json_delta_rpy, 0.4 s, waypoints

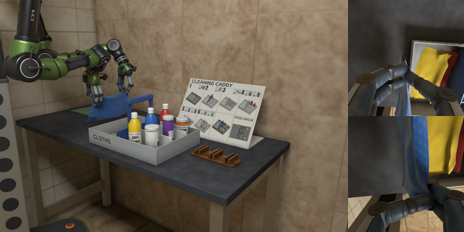R 283 -65 178, 0 0 -100, 34 -94 0, 0, tips 0 25 118, 12 22 147, -12 22 147. L 477 -3 202, 0 0 -100, 35 -94 0, 0, tips 0 5 143, 12 -7 145, -12 -7 145. Base. Camera -96 -1444 489, 50 83 -26, 86 -52 0

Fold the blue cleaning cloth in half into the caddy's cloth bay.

{"right": {"position": {"x": 16.1, "y": -43.1, "z": -3.6}, "rotation": {"roll": -1.5, "pitch": -0.5, "yaw": 0.0}, "thumb": {"thumb_x": 0.0, "thumb_y": 2.7, "thumb_z": -2.9}, "index": {"index_x": 0.0, "index_y": -2.7, "index_z": -0.5}, "middle": {"middle_x": 0.0, "middle_y": -2.4, "middle_z": 0.0}}, "left": {"position": {"x": 15.2, "y": -40.4, "z": -2.9}, "rotation": {"roll": -1.4, "pitch": -0.6, "yaw": 0.0}, "thumb": {"thumb_x": 0.0, "thumb_y": -6.9, "thumb_z": -3.1}, "index": {"index_x": 0.0, "index_y": 5.0, "index_z": -2.2}, "middle": {"middle_x": 0.0, "middle_y": 5.6, "middle_z": -2.5}}, "base": {"forward": 0.1, "left": -0.1, "turn_left": 0.0}}
